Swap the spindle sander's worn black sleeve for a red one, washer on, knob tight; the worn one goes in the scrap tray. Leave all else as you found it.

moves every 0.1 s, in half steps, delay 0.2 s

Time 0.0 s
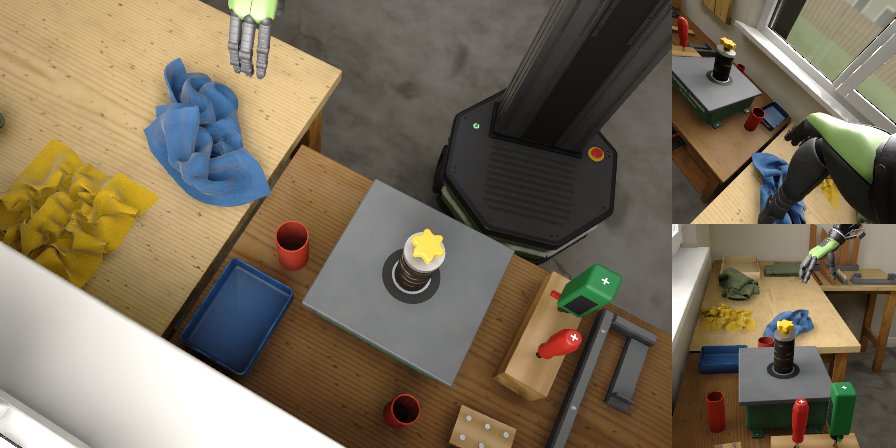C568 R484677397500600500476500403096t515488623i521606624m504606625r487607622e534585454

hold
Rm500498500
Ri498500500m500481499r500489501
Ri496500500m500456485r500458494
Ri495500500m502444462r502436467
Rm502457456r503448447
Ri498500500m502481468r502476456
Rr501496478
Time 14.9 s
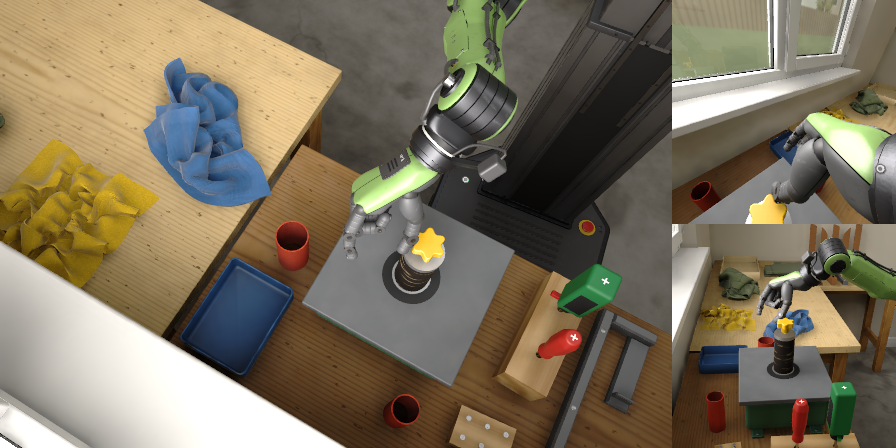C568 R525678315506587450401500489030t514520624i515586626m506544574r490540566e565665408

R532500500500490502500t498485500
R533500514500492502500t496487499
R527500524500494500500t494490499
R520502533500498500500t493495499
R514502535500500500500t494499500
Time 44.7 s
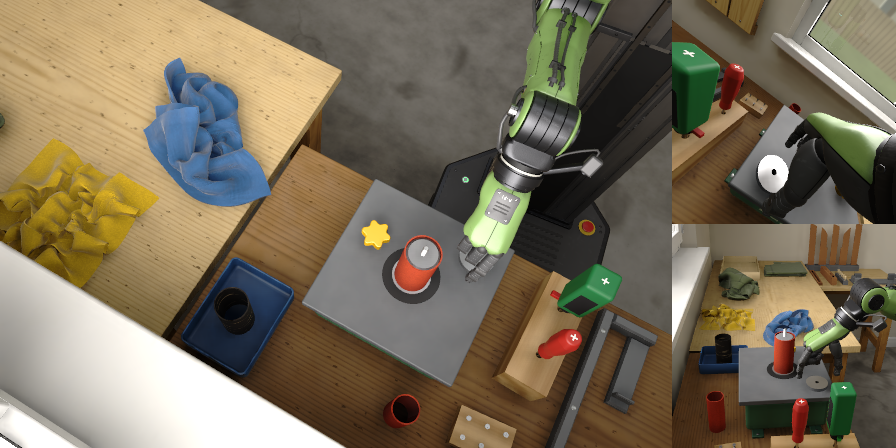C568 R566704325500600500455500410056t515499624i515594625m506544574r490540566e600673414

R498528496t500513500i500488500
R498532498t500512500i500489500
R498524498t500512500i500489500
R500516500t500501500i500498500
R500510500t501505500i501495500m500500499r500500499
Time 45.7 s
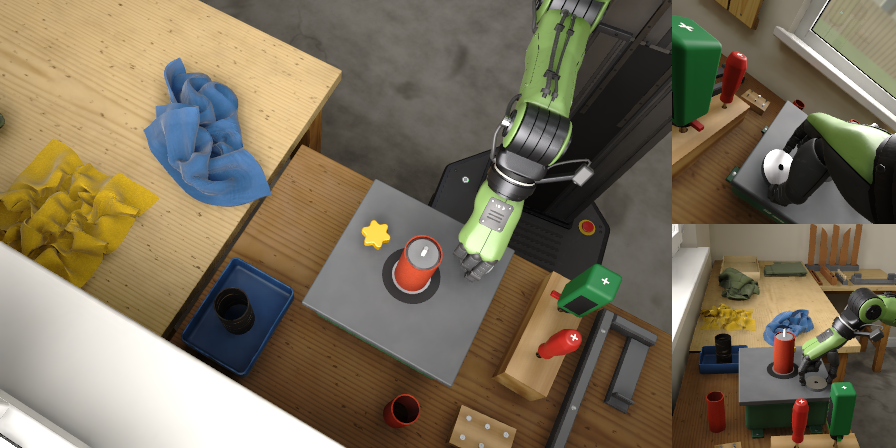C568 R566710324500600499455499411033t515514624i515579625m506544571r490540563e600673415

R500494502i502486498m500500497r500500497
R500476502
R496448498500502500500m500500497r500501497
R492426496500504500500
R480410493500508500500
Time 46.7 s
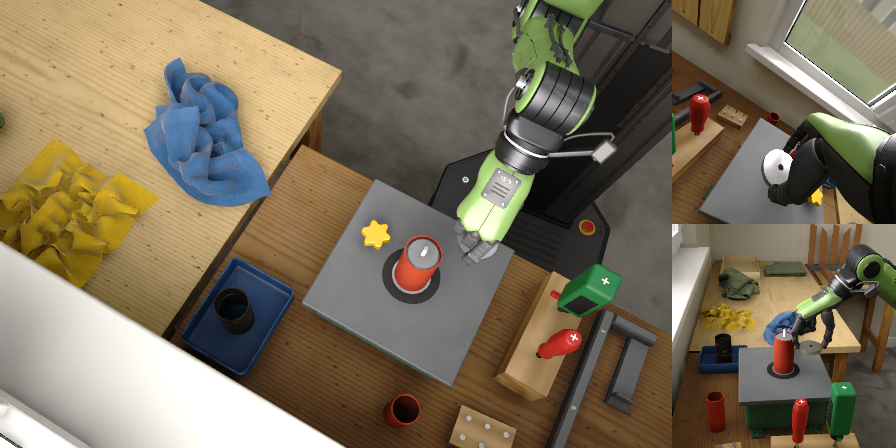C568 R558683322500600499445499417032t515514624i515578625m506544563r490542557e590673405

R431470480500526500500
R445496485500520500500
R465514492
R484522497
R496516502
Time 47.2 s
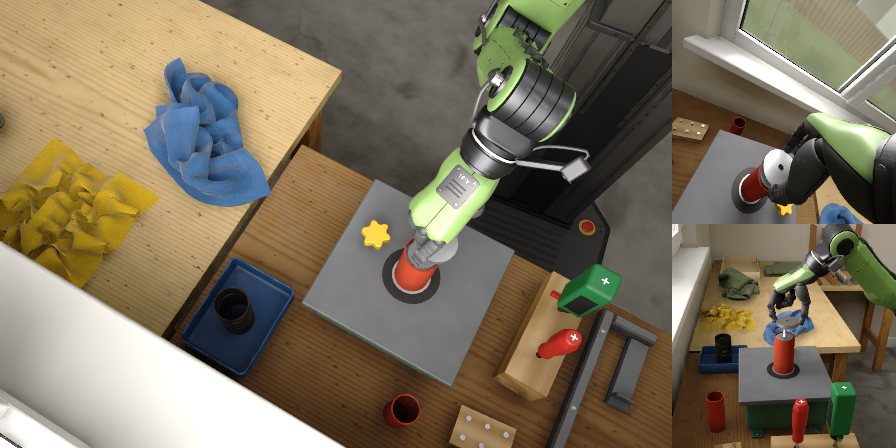C568 R541675317501600500427500431032t515514624i515578625m506545563r490543556e573668394

R498506502
hold
R500500500500500500500
R500500500
R500504502
R498506502
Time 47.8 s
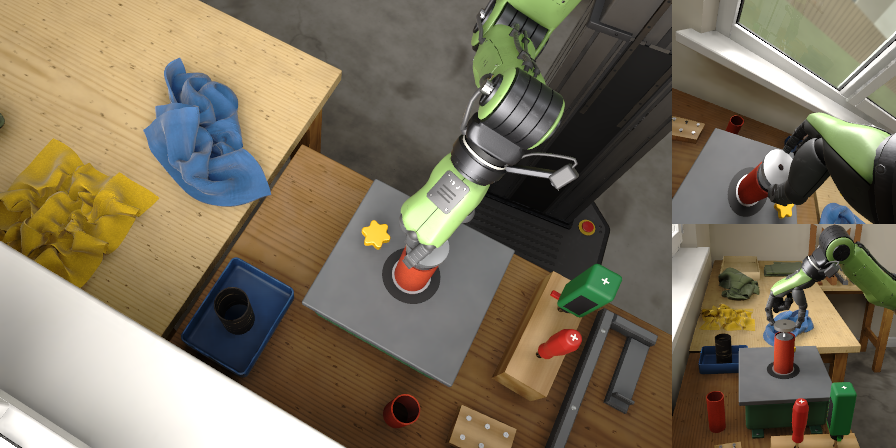C568 R540678317500600500427500431032t515514624i515578625m506545563r490543556e573668396

R498508502t502514498i501487498
R500510500
R500512500
R500512500
R500512500500498500500
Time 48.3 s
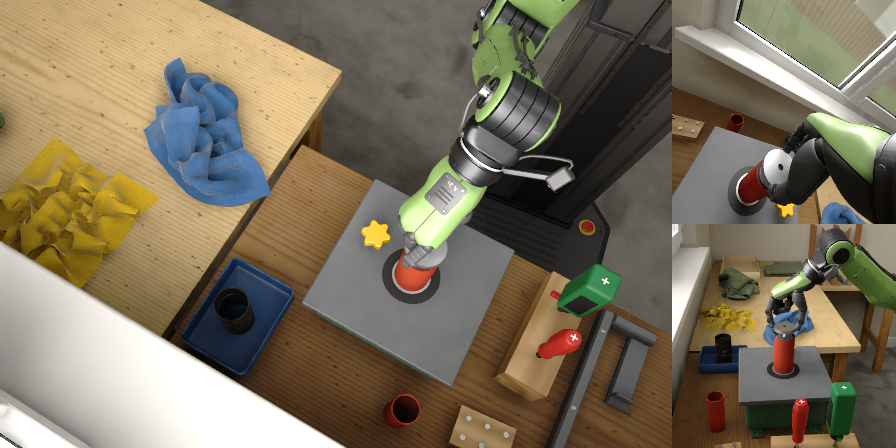C568 R540680318500600500427500431032t516514624i515578625m506545563r490543556e573668397

R500512500
R500512500
R500512500
R502512500
R502510500500498500500
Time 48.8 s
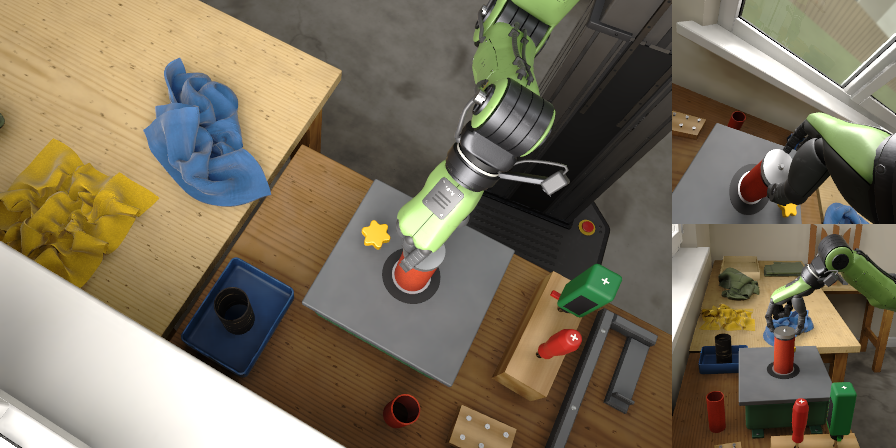C568 R540683318500600500428500431032t516514624i515578625m506545563r490543556e574668398

R500506500
hold
hold
R500502500t500510499i501490499
R500498500t500503500i500497500
R500486500500502500500t500499500i500501500
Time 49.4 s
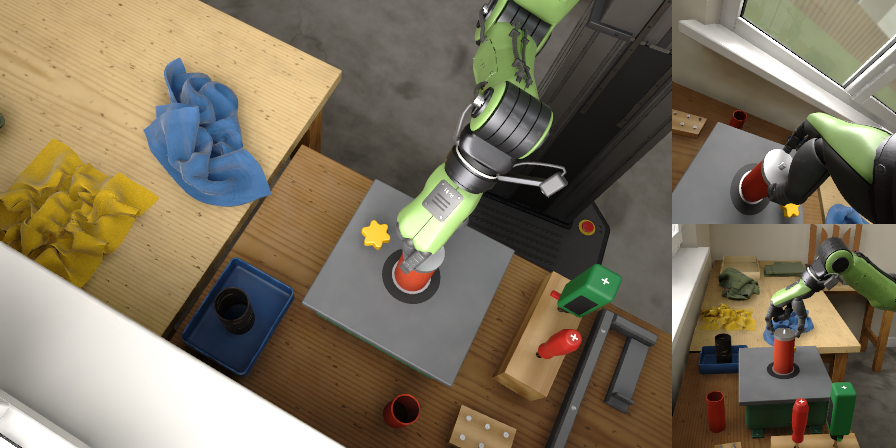C568 R540684317500600500428500430032t516515624i515579625m506545563r490543556e574669399

R500474500500504500500t500498500i500502500
R498466500500504500500t500497500i500503500
R498466502498508498500t500496500i500504500m500500501
R494476506496514496500t500491500i500509500m500499505r500498505
R491486511494520494500m500498507r500499505
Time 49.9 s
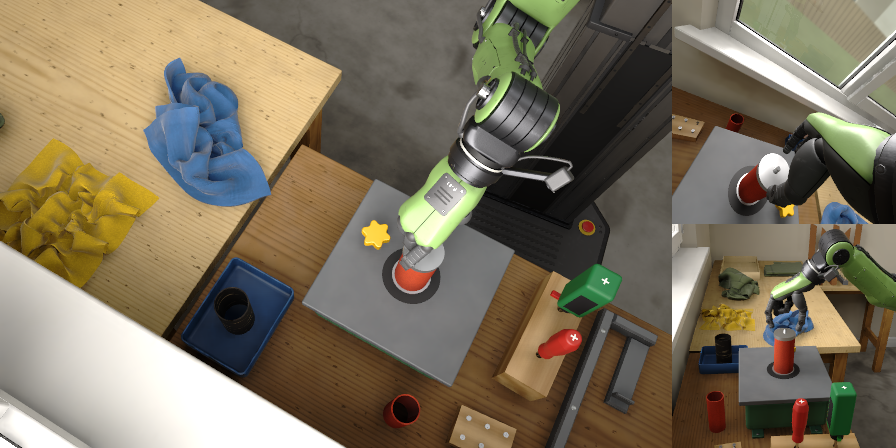C568 R540679318500600500427500432037t516512624i515581625m506545563r490543556e573668397

R487494513492526492500m500498508r500499505
R485496515490530493500m500500506r500499505
R483498517488532493500t499500500m500501504r500499505
R483500519486532493500m500501503r500499504
R483502521484532493500
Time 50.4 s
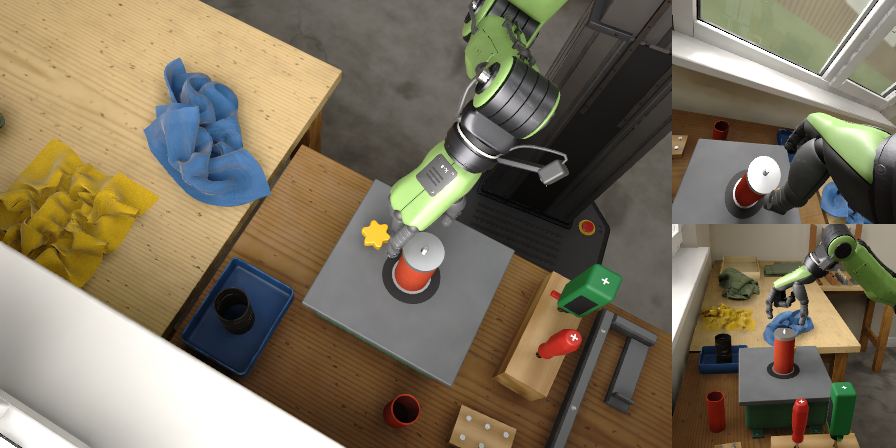C568 R537676320505600491414500449048t516503624i515590625m506543572r490541563e570667398

R483504521482532493500
R481508523482532493500
R479514525480530493500
R477520525478528495500
R476530527476526495500
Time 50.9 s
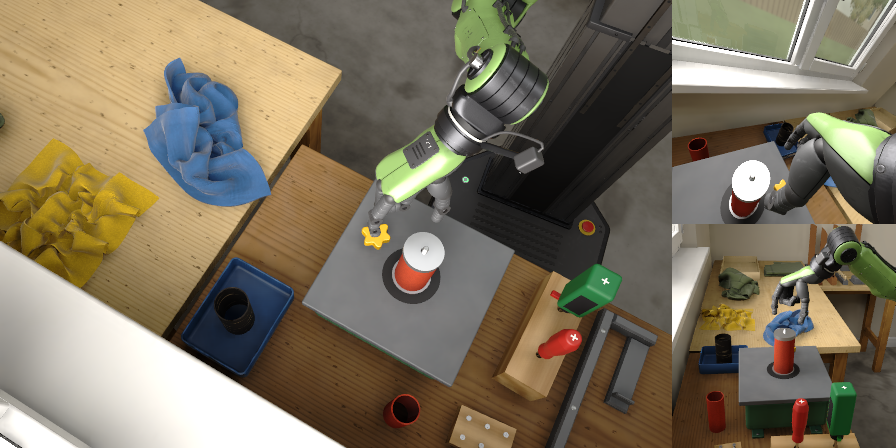C568 R533677325506596474403500476048t515504624i515590625m506544574r490540566e566666408

R476546527476518497500
R478560527476510497500
R483572521482500497500
R489576515488494499500
R492562506494492498500
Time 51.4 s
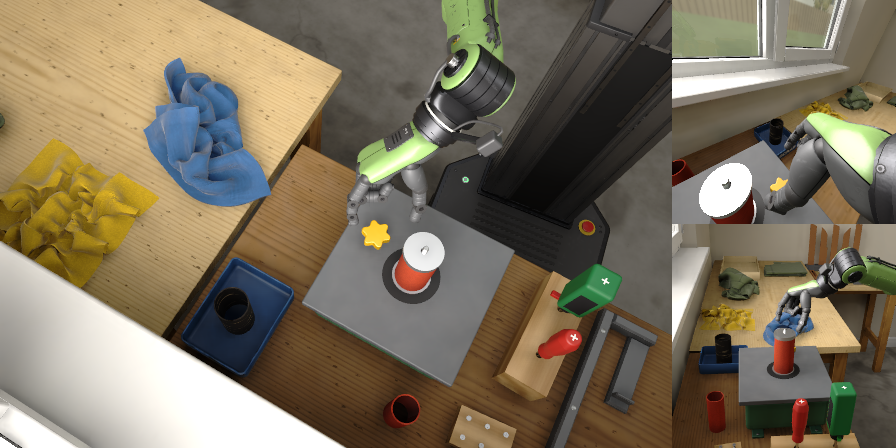C568 R527688331504589454400500492048t515504624i515590625m506544574r490540566e563662426

R496542502496494500500
R500520500
R502508500500498500500
R500500500
hold
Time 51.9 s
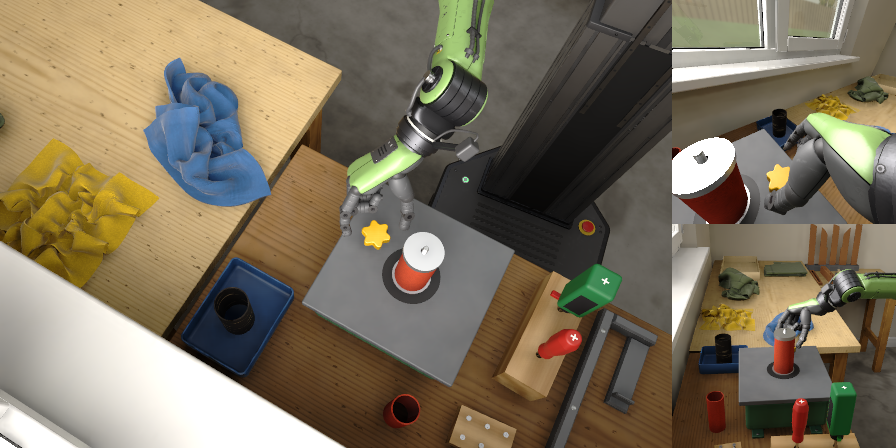C568 R526700332507586450401500487048t515504624i515590625m506544574r490540566e566661432

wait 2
R502514500500496500500t500509500i500491500
R504530500500494500500t500513500i500487500
R504534502500494500500t500512500i500488500
R502526500500496500500t500511500i500488500
R500516500t500509500i500488500
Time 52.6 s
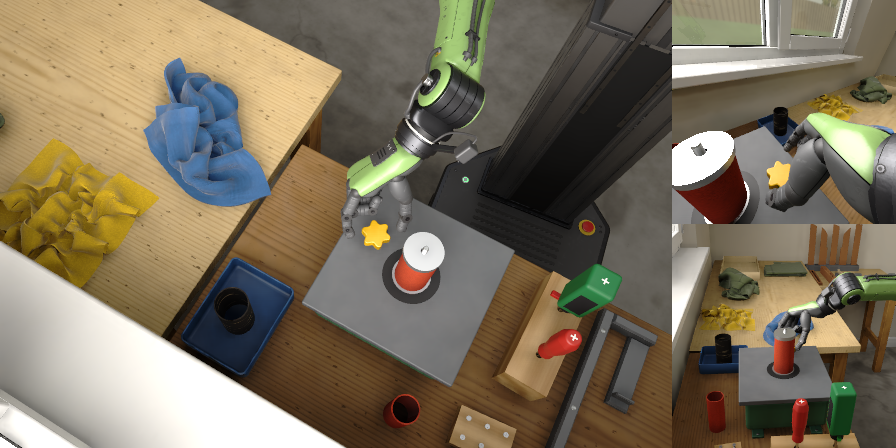C568 R526703332508587451401500484038t515511624i515582625m506544574r490540566e567662432

R500510500t500508500i500490500
Rt500498500i500499500
Rt501503499i501495498m500500499
Rt501509498i502489497m500500497r500500497
Rt501514497i502487497
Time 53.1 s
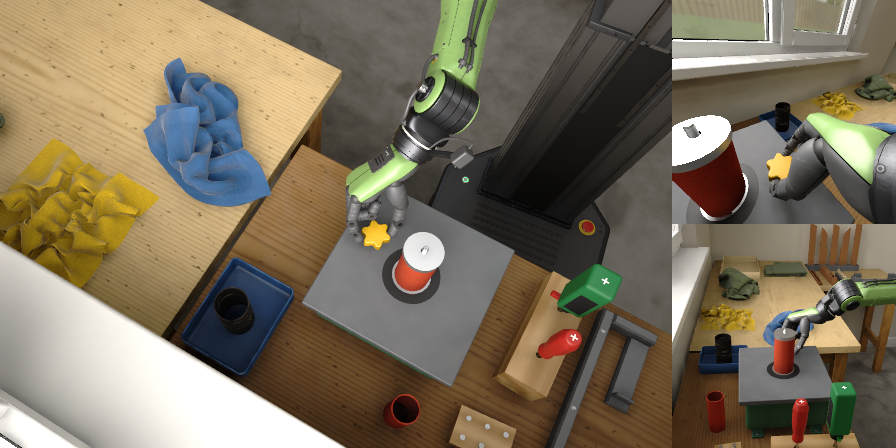C568 R526707332509586451402500482023t515520625i515572626m506544574r490540566e568662432

R500498500m500500497r500500497
R502488500t500514497i501487497m500500497r500500497
R502474500500502500500i501486497m500500497
R502452498500506500500m500500497r500500497
R502434498500510500500t501513498m500500497r500501497
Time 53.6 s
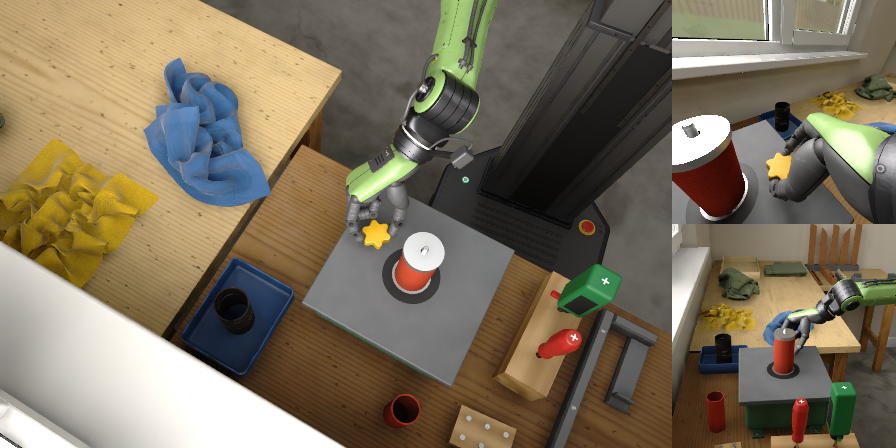C568 R526706332509587451401500483022t515520624i516570625m507544570r490540562e568662432

R506416494500512500500
R511406489500514500500m500500497r500501497
R519404481500510500500
R527408474
R534426464500496500500t501514497m500501498r500501499
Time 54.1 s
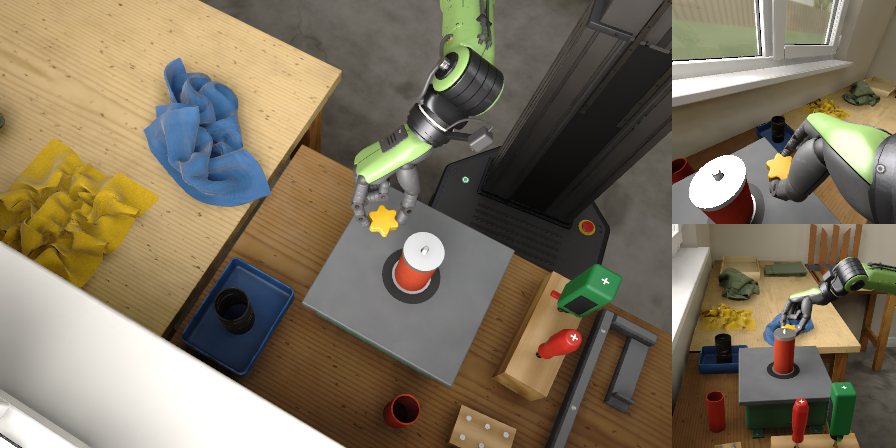C568 R527688331504587450400500492022t515520624i515570625m507544566r490541558e563661430

R540446458500488500500
R541474455500482500500
R540496460500480500500
R528512470500484500500
R517516483500490500500
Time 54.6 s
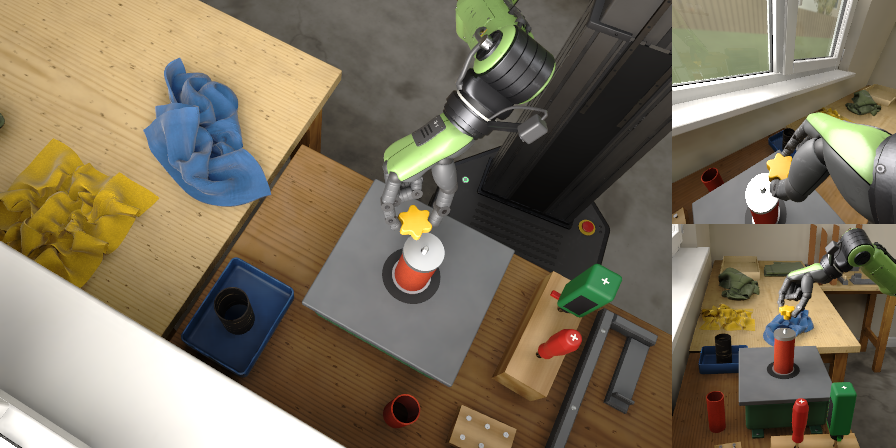C568 R536672322506586450401500487022t515520624i515570625m507545563r490542556e567665415

R508512494
hold
hold
R500500500500500500500
R500502500
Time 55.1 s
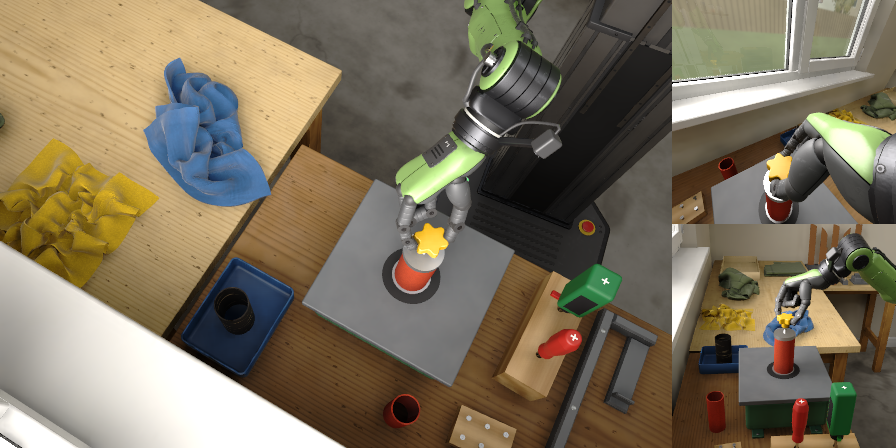C568 R540674318511587451402500479022t515520624i515570625m507545563r490542556e572668412

R500504500
R500506500
R500508498
R500508498500498500500
R500508500
R500508500
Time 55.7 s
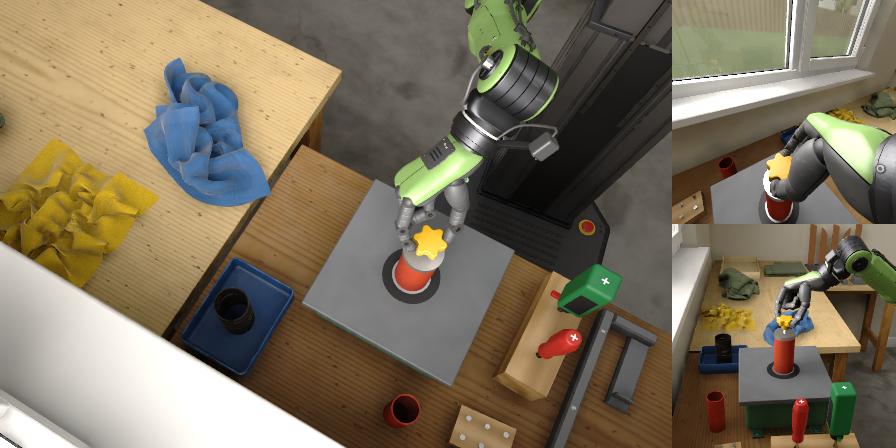C568 R540676318511587451402500478022t515520624i515570625m507545563r490542556e572668413

R500508500
R502508500
hold
R500502500
hold
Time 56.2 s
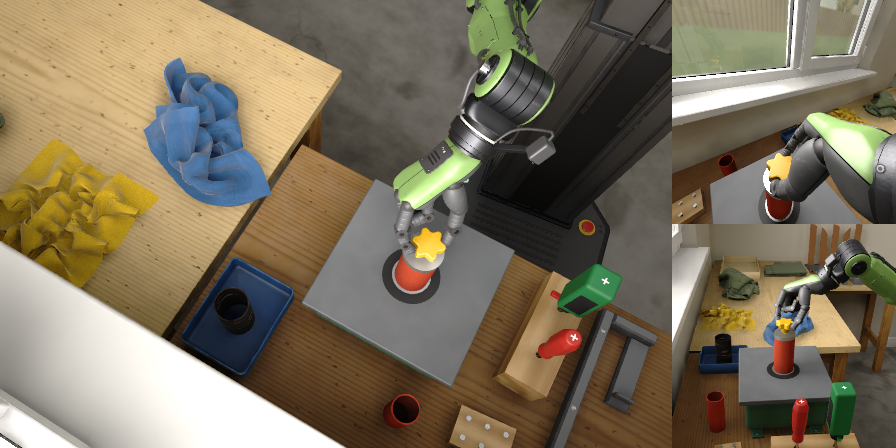C568 R540678318511587451403500477022t515520624i515570625m507545563r490542556e573668413

hold
R500500500t501510498i502490498r500501500
R500498500t500503500i500496500r500501500
R500496500t500499500i500501500r500499500
R498496504t500498500i500502500r500499500
R487500525500508500500t500497500i500503500
R471506546500516500500t500496500i500504500
R453506545500520500500t500489500i500513500m500499505r500499504
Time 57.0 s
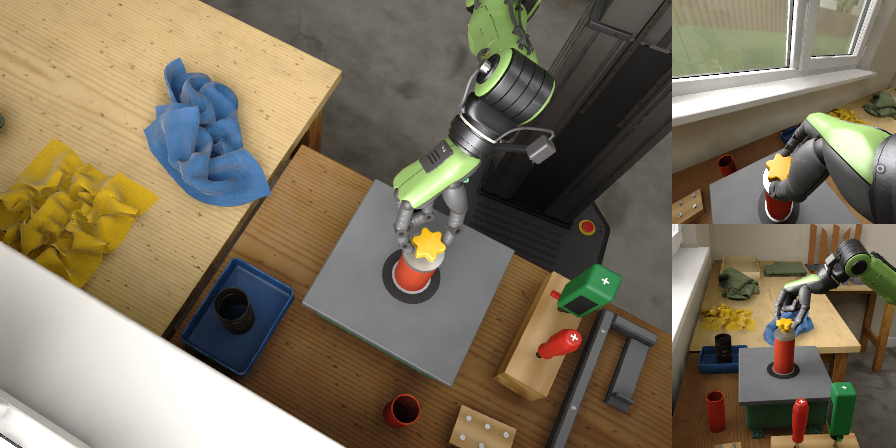C568 R540677318511587451402500478025t515518624i515571625m507545563r490542556e572668414

R444504527500522500500t500489500i500513500m500498507r500498506
R444502499500518500500t500493500m500498508r500498508
R451500479500512500500t500499500m500500506
R474498471500504500500m500501504r500500504
R497498478500496500500
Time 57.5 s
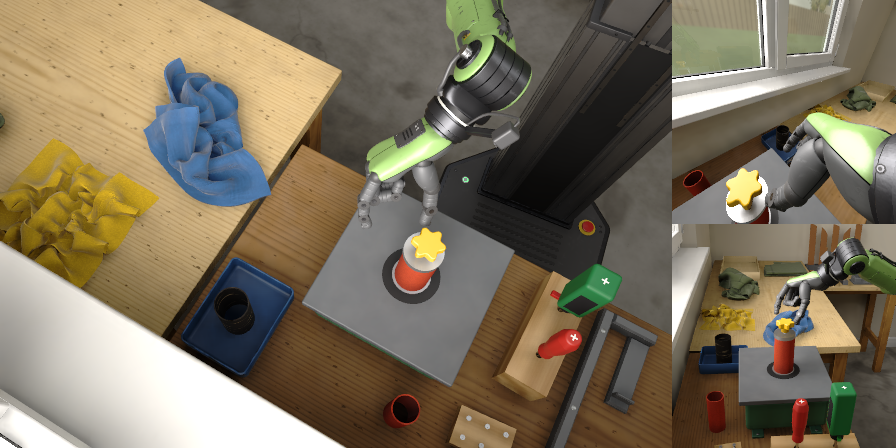C568 R528679326503587450400500494044t515506624i515585626m507543570r490540562e563663421

R512498491
R514498501500496500500m500500501
R520500503500494500500t503496500
R526500500500492500500t503494500
R534498494500490500500t503491500
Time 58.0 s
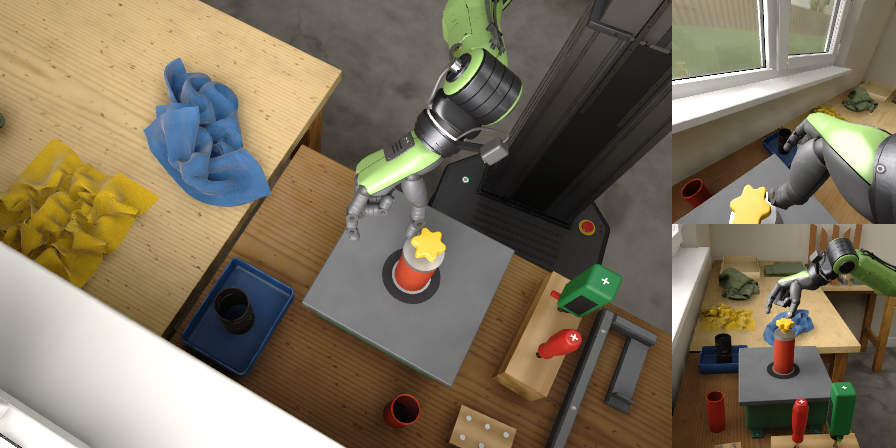C568 R526678322504587450400500493039t513511624i515586625m507544574r490540566e563664416

R535498484500488500500t505489500
R530498470498488500500t507488501
R520500461498490500500t510491501
R508500459500492500500t511497501
R496500462500494500500t508503501
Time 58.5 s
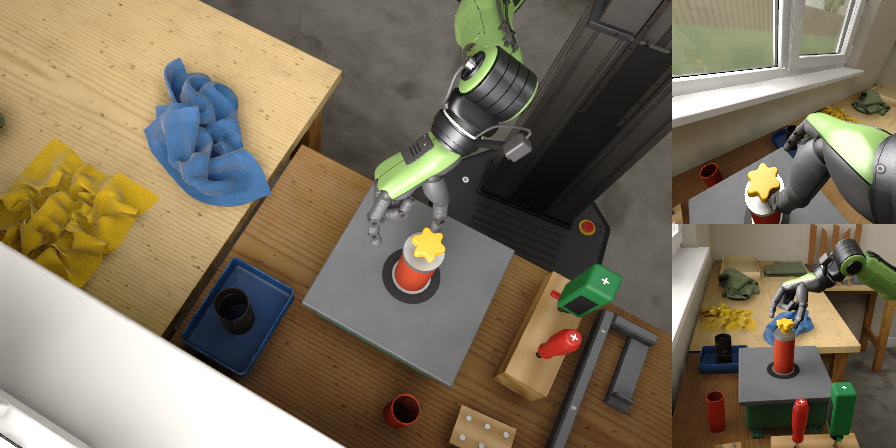C568 R534678320508587451401500484046t509504624i515586625m507544574r490540566e568666415

R484500469500498500500t505506501
R477500477500502500500t503508500
R469500490500508500500t500510500
R464500502500510500500t497511500
R465500514500512500500t495510500
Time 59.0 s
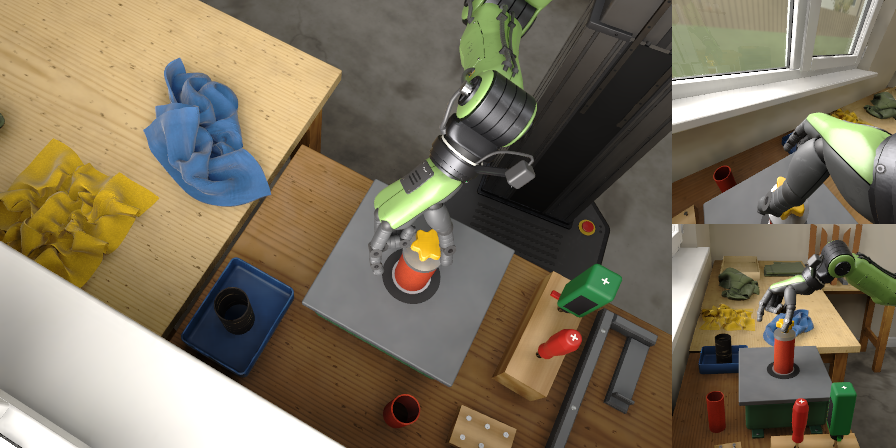C568 R533678311510587451402500480052t521498624i515586625m507544574r490540566e570667406

R471502526500512500500t493508500
R482504535500510500500t492505500
R492504541500508500500t491502500
R504504538t490499500
R514506535t490495500
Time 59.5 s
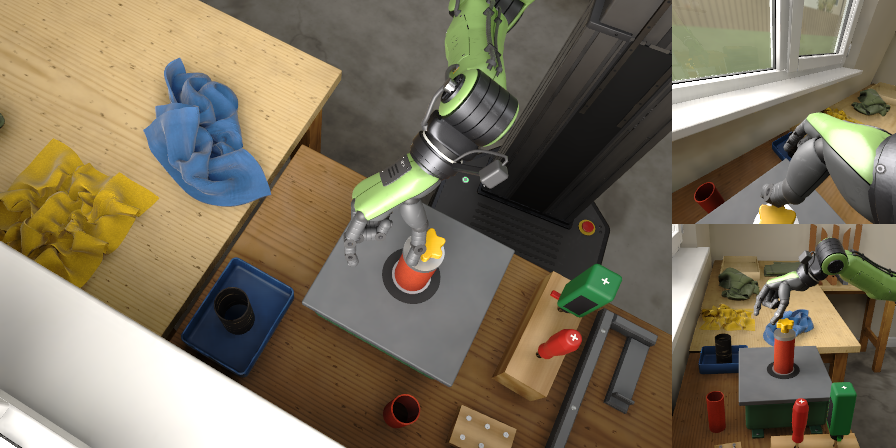C568 R525678314505586450400500490038t523512624i515586625m507544574r490540566e564665408

R524504529502496500500t490492500
R531502518502494502500t493489500
R534500502500490500500t497487500
R535500488500488500500t500487500
R531500476500488500500t504487500
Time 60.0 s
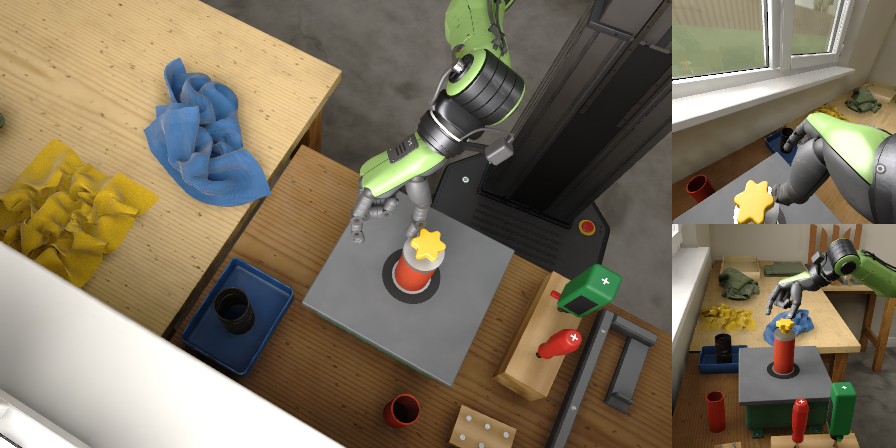C568 R528679322505587450400500491035t509516624i515586625m507544574r490540566e565664416

R522500467500488500500t508491501
R510500461500492500500t510496501
R498500462500494500500t511501501
R486500469500498500500t510505501
R477500477500502500500t507508501
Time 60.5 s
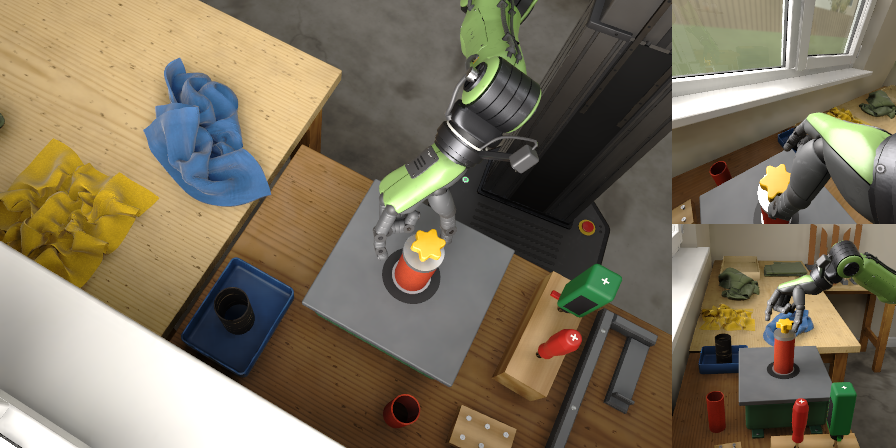C568 R535679316510587451402500481052t509498623i515586625m507544574r490540566e570667411

R467500488500508500500t504510501
R464502500500510500500t500512501
R465502514500512500500t497512501
R472502528500512500500t494510500
R480504537500510500500t492507500
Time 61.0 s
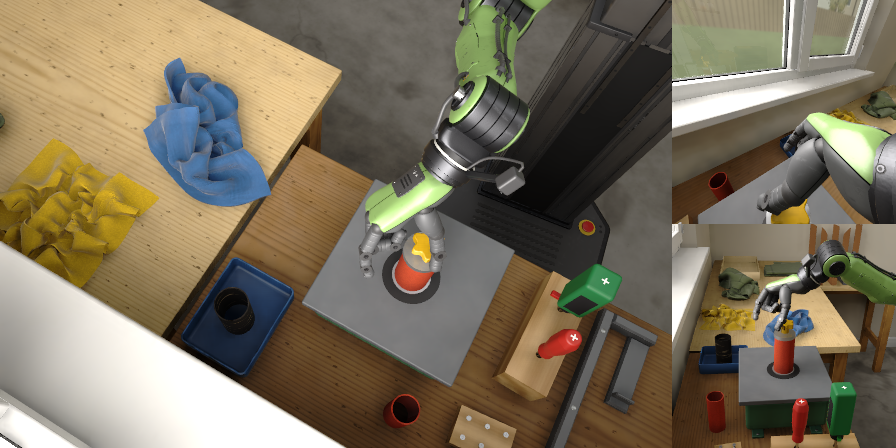C568 R529679310508587451401500484048t523502624i515586625m507544574r490540566e568666405

R490504539500508500500t490503499
R498504526t490499499
Rt491495499
Rt492493500
Rt493491500
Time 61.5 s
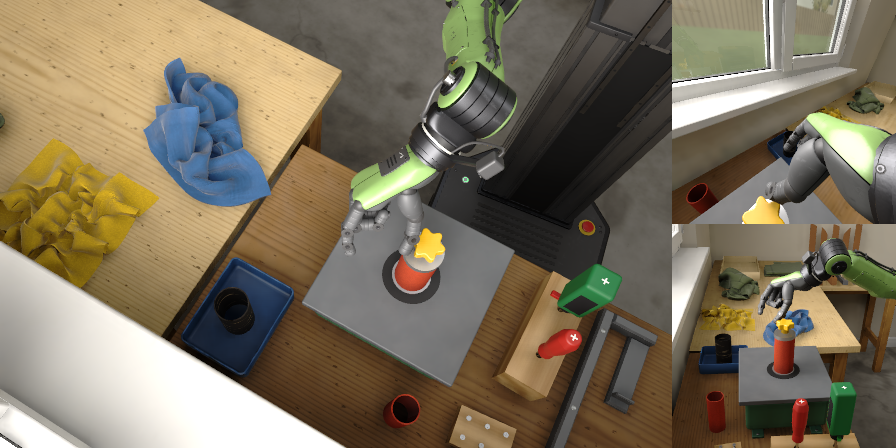C568 R524679317504586450400500492034t518516624i515586625m507544574r490540566e564664411

Rt494490500
R505504514t496489500
R512504525t497487499
R520504529t498485499
R527502522500496502500t500483499
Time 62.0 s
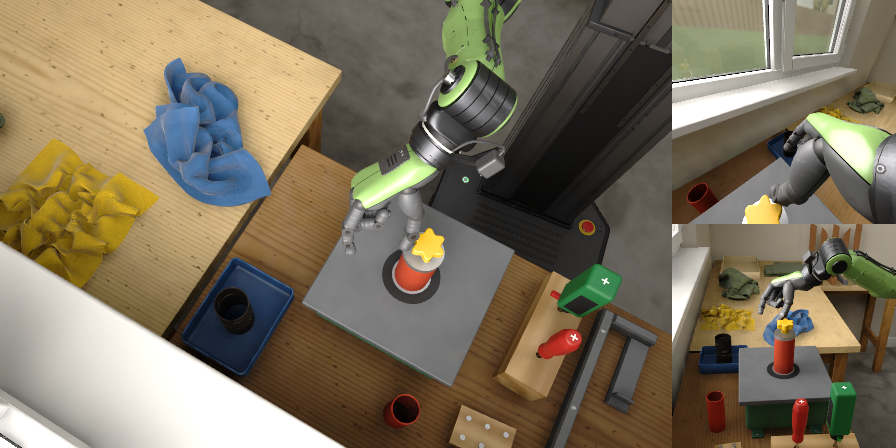C568 R525678317504586450400500492035t512515624i515586625m507544574r490540566e564664412

R533500508500492502500t502482500
R534498494500490500500t506485500
R531498480500488500500t508490500
R524500471500488500500t509497500
R512500465500490500500t509502501
